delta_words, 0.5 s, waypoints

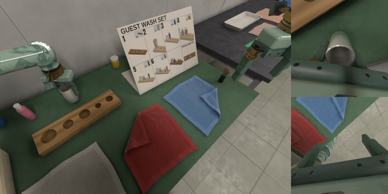R 310 250 276, 0 100 0, 99 0 15, 110. L -354 471 391, 0 100 0, -100 -1 -3, 54. Base. Head 0 52. Camera 1331, 0 79 61, 100 0 0

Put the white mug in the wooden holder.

R right 0 L left 19 up 48 near 86 tipaway 0 close 6 E499500
